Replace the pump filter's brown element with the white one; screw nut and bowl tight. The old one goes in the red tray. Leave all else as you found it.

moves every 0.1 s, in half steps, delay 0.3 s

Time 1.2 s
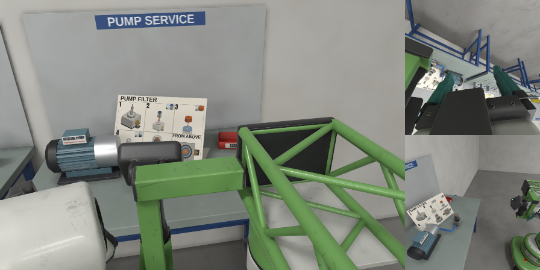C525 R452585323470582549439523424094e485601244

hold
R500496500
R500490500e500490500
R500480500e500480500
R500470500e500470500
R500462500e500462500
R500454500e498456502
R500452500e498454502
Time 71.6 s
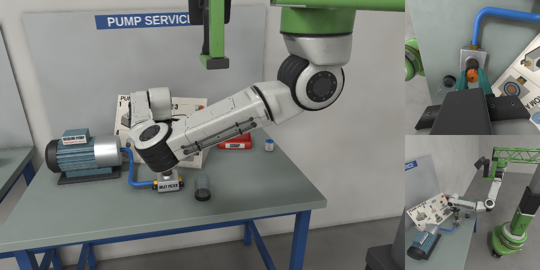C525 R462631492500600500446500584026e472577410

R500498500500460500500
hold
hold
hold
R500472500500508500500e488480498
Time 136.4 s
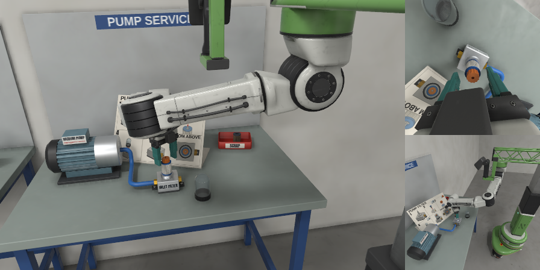C525 R463632492500600500430500428069e466556411

R502494498500496500500
R502478498500482500500
R502464498500462500500e497480495
R505460497500438500500e497480495
R513468494500420500500e498486488
R527480486500412500500
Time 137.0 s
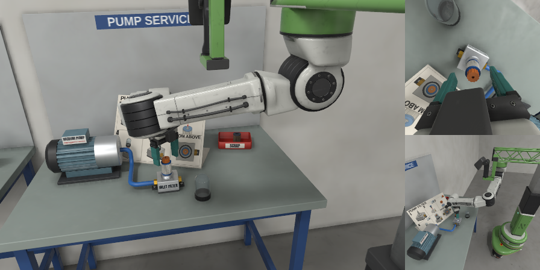C525 R463630492500600500435500424078e466556411

R536492482500410500500
R540504478500410500500
R540508480500410500500e503514480
R538510480500408498500e505518483
R538512480500408498500e507526483
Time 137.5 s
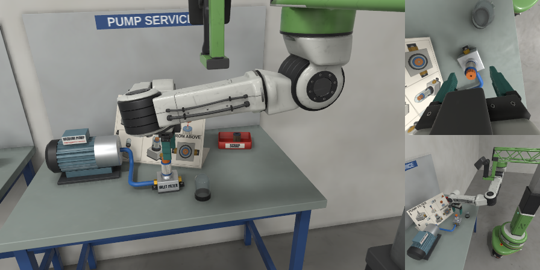C525 R468623489500600500501500400078e465554407

R540514480498408500500e507528485
R538512480498410500500e509530485
R538514480500410500500e511532484
R538514480500408500500e511532484
R538516480500408498500
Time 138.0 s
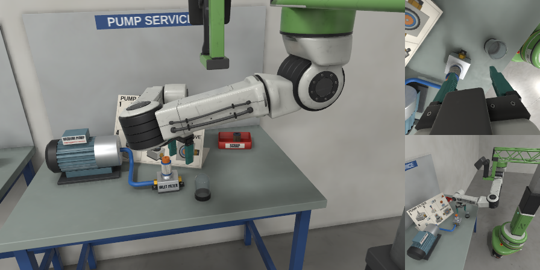C525 R478627484500600500576500435078e467560402

R538516480500410498500
R538514480498410500500
R536514482498412500500
R533514485500420500500
R526512488500438500500e518532491
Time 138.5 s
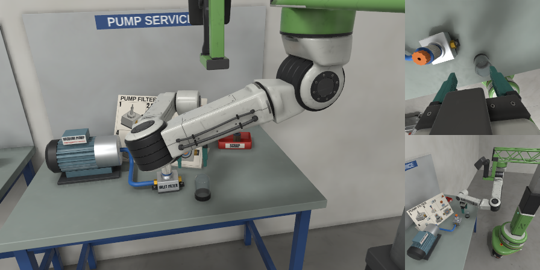C525 R489631478500600501599500515078e471570397

R514506492500468500500
hold
hold
hold
R500524500
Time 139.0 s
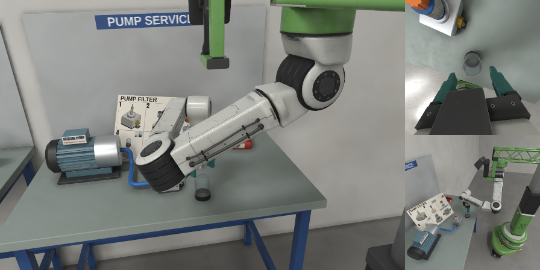C525 R496634474500600500572500570078e476580394

R502550500
R502572500
R500580500
R500570500
R500552498
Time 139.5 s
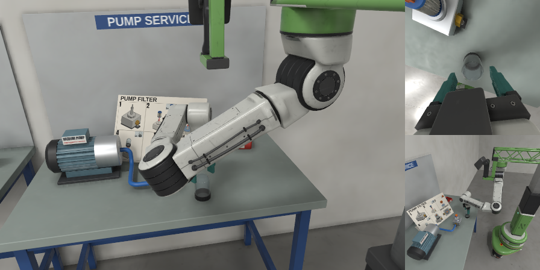C525 R496641474500600500572500570078e477582394

R500528498
R500508500
hold
hold
R500498500500500500460
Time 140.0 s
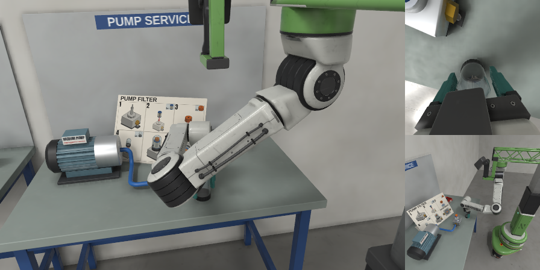C525 R496655474500600500572500569078e481589393

R500498500500500500460
R500500500500500500460
hold
R500500500500500500460
R500498500500500500460
R500498500500500500490
R500500500500500500490
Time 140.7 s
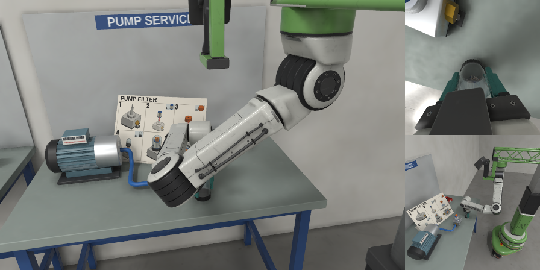C525 R496655474500600500572500569058e481589393

R500496500500498500490
R500472500500484500500e494492499
R498444500500466500500e492490499
R487420506500440500500e495496505
R473408514500416500500e491492515
R458410521498406500500e475468526
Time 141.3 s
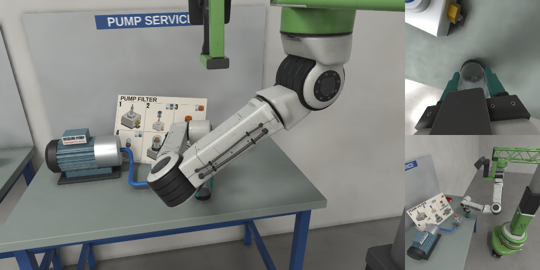C525 R496653474500600500568500573058e481589393

R444414529498404500500e458438529
R435420534500404500500e454420533
R433424537502404500500e464432532
R429428539502402500500e470432533
R427438538500404500500e478444535
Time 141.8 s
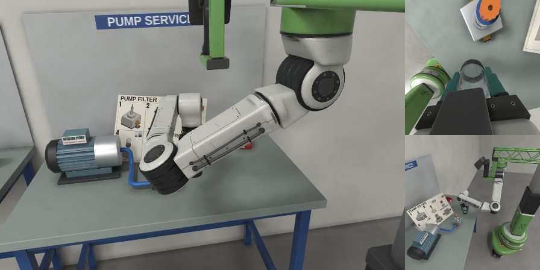C525 R487630479500600499500501600058e476581398

R427468538500406500500e490474537
R435502536500410500500e498500534
R460534520500432502500
R485548506502456502500
R500536500502478502500
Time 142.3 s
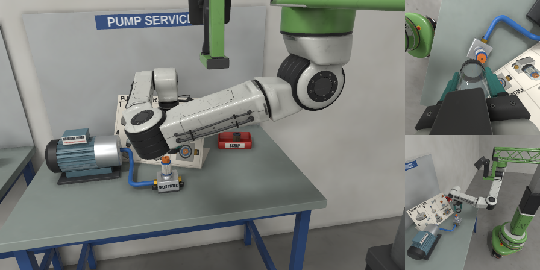C525 R468614489501600500422501562058e468566408

hold
hold
hold
R500514500
R500530500
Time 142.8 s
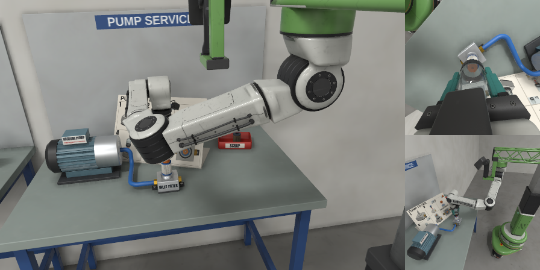C525 R463621492500600500404500529058e470571410

R500546500
R500556500
R500558498e511524498
R500552498e508518499
R500538498
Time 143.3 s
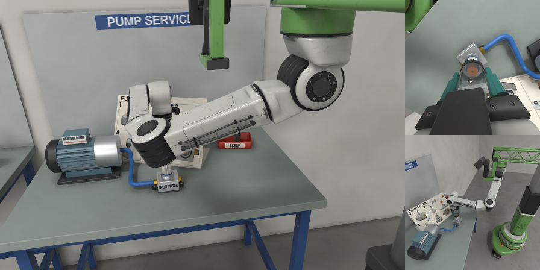C525 R463627492500600500404500529058e471574410

R502524500
R500514500
R500512500500508500500
R500506500500544500500
R500502498500584500500e490480498
